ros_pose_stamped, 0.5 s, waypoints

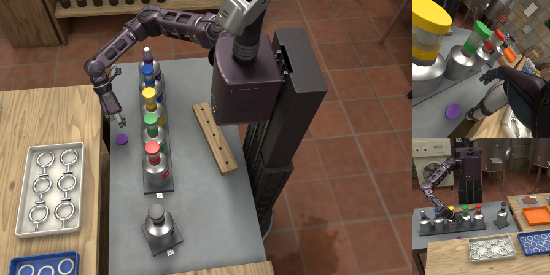R 450 -152 178, -1 0 -100, -39 92 0, 70, tips 13 -2 105, 20 81 106, 5 80 106, -8 34 55, -18 33 50. Base. Camera 250 628 1250, -9 -52 -85, -99 12 4
pose: {position: {x: 0.4505, y: -0.1516, z: 0.1782}, orientation: {x: 0.200, y: -0.980, z: -0.002, w: 0.005}}
gripper: {position: 0.0703}
thumb: {thumb_x: 0.0127, thumb_y: -0.0023, thumb_z: 0.1046}
index: {index_x: 0.0198, index_y: 0.0807, index_z: 0.1058}
middle: {middle_x: 0.0049, middle_y: 0.0804, middle_z: 0.1056}
ring: {ring_x: -0.0084, ring_y: 0.0337, ring_z: 0.0552}
little: {little_x: -0.0181, little_y: 0.0329, little_z: 0.0498}
base: {forward: 0.0000, left: 0.0000, turn_left: 0.000}

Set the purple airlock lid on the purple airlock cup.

pose: {position: {x: 0.4645, y: -0.1552, z: 0.0530}, orientation: {x: 0.173, y: -0.985, z: 0.002, w: 0.001}}
gripper: {position: 0.0701}
thumb: {thumb_x: 0.0126, thumb_y: -0.0023, thumb_z: 0.1046}
index: {index_x: 0.0198, index_y: 0.0808, index_z: 0.1058}
middle: {middle_x: 0.0048, middle_y: 0.0806, middle_z: 0.1057}
ring: {ring_x: -0.0084, ring_y: 0.0331, ring_z: 0.0546}
little: {little_x: -0.0180, little_y: 0.0333, little_z: 0.0490}
